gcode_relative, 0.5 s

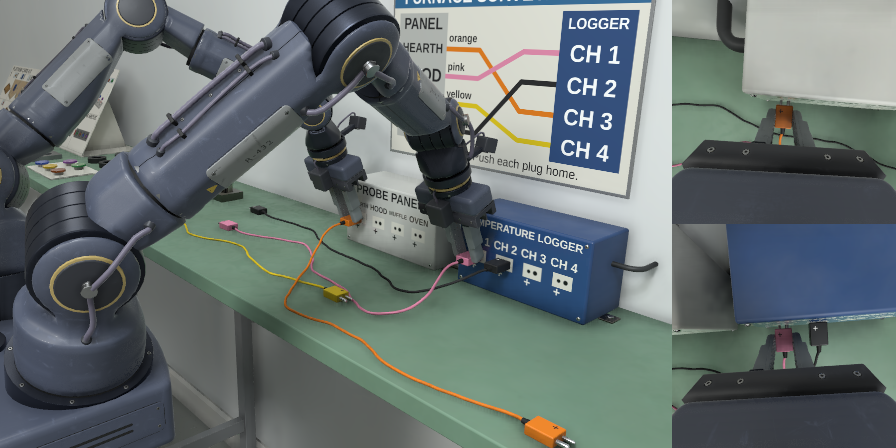R 630 -246 68, 40 -1 -92, 0 -100 1, 24. L 630 33 68, 39 1 -92, 0 -100 -1, 24. Base. Camera -157 -859 406, 62 73 -29, 76 -64 0

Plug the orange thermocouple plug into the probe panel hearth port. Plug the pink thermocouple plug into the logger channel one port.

T1 G91 G1 X-2.5 Y-0.5 Z0.5 A0.2 B0.6 C-0.1 S0.0
T2 G91 G1 X-1.8 Y-0.6 Z-0.1 A-0.3 B0.6 C0.0 S0.0
M100 (base) 0.1 0.0 0.0
